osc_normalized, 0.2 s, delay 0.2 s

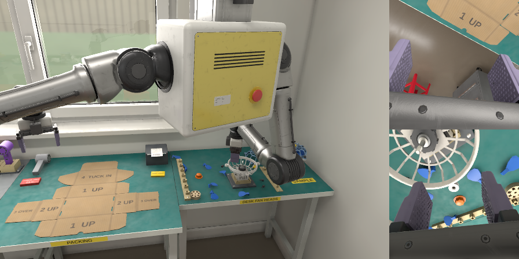R 228 -288 919, 0 -1 -100, -74 67 0, 62. L 360 480 1099, 0 0 -100, 0 -100 0, 94. Base. Camera -605 426 1540, 79 -46 -41, -49 -87 3

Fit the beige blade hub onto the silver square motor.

[-0.001, 0.128, 0.000, -0.002, 0.010, 0.547, -0.31, 0.000, 0.000, 0.000, 0.000, 0.000, 0.000, -1.00, 0.000, 0.000, 0.000]
